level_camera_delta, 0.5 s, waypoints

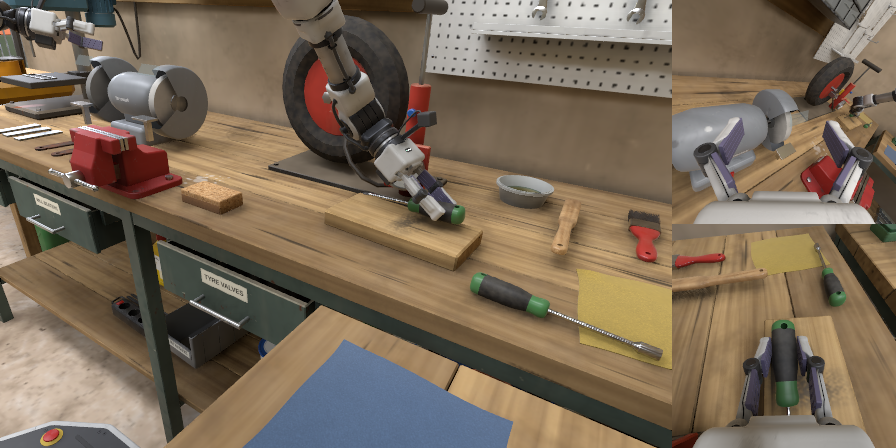R 193 287 670, 64 57 -52, -62 -1 -78, 32. L -585 72 1139, 94 21 26, 32 -39 -86, 96. Camera 1201, 2 44 90, 100 -4 0

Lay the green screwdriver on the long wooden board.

R501510501501501500515 L500500500500500500500
